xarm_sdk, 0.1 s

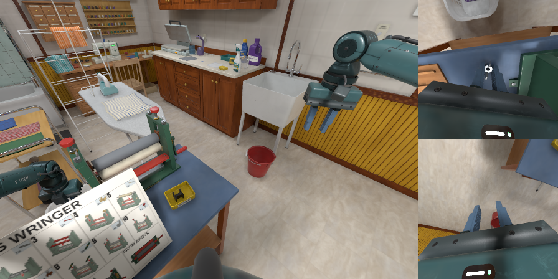R 518 -320 353, 0 1 -100, 27 96 1, 34. L 476 544 3, -1 2 -100, 39 -92 -2, 17. Base. Camera 115 -1 623, 79 -1 -62, -1 -100 0
right.set_servo_cartesian([517.9, -320.0, 352.6, 179.6, -0.4, 164.6])
right.set_gripper_position(261)
left.set_servo_cartesian([475.5, 544.1, 2.8, -178.8, 0.3, 23.1])
left.set_gripper_position(129)
base.move(0.0, 0.0, 0.0)

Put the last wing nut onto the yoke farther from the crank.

left.set_servo_cartesian([475.5, 544.1, 13.8, -178.8, 0.3, 23.1])
left.set_gripper_position(70)
